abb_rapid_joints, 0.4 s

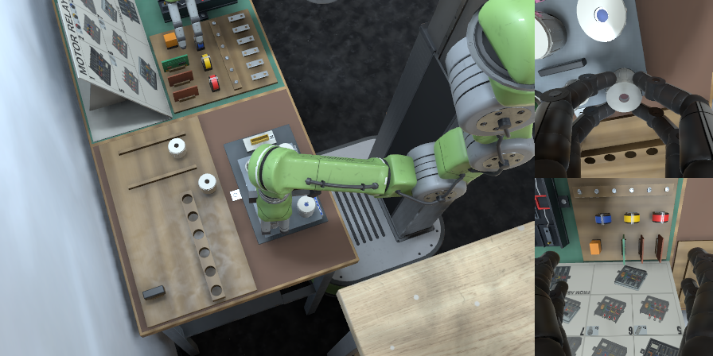R joints 22 -32 86 62 113 156 1, 415 -330 208, 0 0 -100, 0 100 0, 126, tips 18 -74 147, 18 74 147, -18 74 147, -18 -74 147. L joints -15 -21 27 104 125 142 35, 363 121 68, 0 0 -100, 26 97 0, 15, tips 19 16 146, 18 -15 146, -18 -16 146, -18 16 146. Torso joints 784. Base. Camera 513 488 1261, -13 -35 -93, -94 33 1
T_ROB_R: MoveAbsJ [21.6,-32.1,86.2,62.1,112.7,156.2,1.2], vmax, fine, tool0;
T_ROB_R: g_MoveTo 126.1;
T_ROB_R: Set_thumb [18.4,-73.8,146.7];
T_ROB_R: Set_index [18.4,73.7,146.7];
T_ROB_R: Set_middle [-18.4,73.7,146.7];
T_ROB_R: Set_ring [-18.4,-73.7,146.7];
T_ROB_L: MoveAbsJ [-15.0,-21.1,26.9,104.1,124.5,142.2,34.6], vmax, fine, tool0;
T_ROB_L: g_MoveTo 15.2;
T_ROB_L: Set_thumb [19.1,15.7,145.6];
T_ROB_L: Set_index [18.4,-15.5,145.6];
T_ROB_L: Set_middle [-18.4,-16.3,145.7];
T_ROB_L: Set_ring [-18.4,16.5,145.6];
Set_torso [783.9];
Set_base [0.0,0.0,0.0];

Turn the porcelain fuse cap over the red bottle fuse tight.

T_ROB_L: MoveAbsJ [-15.0,-25.7,34.9,99.2,127.3,138.4,-17.5], vmax, fine, tool0;
T_ROB_L: g_MoveTo 0.3;
T_ROB_L: Set_thumb [18.4,5.7,141.5];
T_ROB_L: Set_index [18.4,0.4,139.1];
T_ROB_L: Set_middle [-18.4,0.0,139.1];
T_ROB_L: Set_ring [-18.4,0.3,139.2];
